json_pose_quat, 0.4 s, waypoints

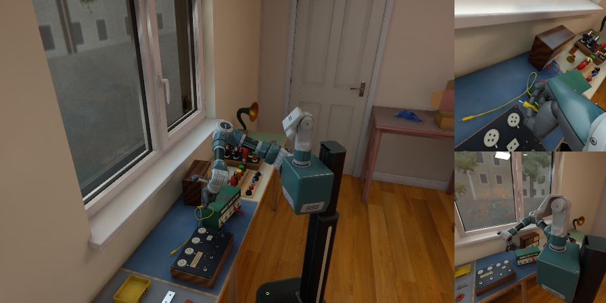R 491 -86 173, 28 20 -94, 0 -98 -21, 0, tips 17 36 106, 19 55 108, 6 45 62, -10 43 56, -22 42 51. Base. Camera 613 1136 1084, -17 -88 -45, -98 20 -1
{"arm": {"position": [0.491, -0.086, 0.173], "rotation": [0.106, -0.984, 0.013, -0.141], "gripper": 0.000, "thumb": [0.017, 0.036, 0.106], "index": [0.019, 0.055, 0.108], "middle": [0.006, 0.045, 0.062], "ring": [-0.010, 0.043, 0.056], "little": [-0.022, 0.042, 0.051]}, "base": [0.000, 0.000, 0.000]}

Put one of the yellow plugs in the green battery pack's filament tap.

{"arm": {"position": [0.380, -0.096, 0.161], "rotation": [0.122, -0.965, 0.165, -0.165], "thumb": [0.019, 0.053, 0.095], "index": [0.022, 0.038, 0.096], "ring": [-0.011, 0.044, 0.055]}}
